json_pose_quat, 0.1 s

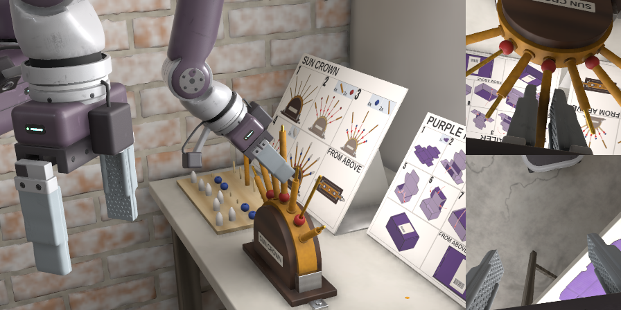R 334 -104 1074, 0 0 -100, 0 100 0, 94. L 343 386 947, 48 42 -77, -67 74 -1, 18. Base. Camera 653 -516 1317, -37 86 -34, 92 38 -5
{"right": {"position": [0.334, -0.104, 1.074], "rotation": [0.001, 0.000, -1.000, 0.000], "gripper": 0.094}, "left": {"position": [0.343, 0.386, 0.947], "rotation": [0.318, -0.337, 0.878, 0.119], "gripper": 0.018}, "base": [0.000, 0.000, 0.000]}

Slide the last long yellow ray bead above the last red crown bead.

{"left": {"position": [0.339, 0.383, 0.949]}}
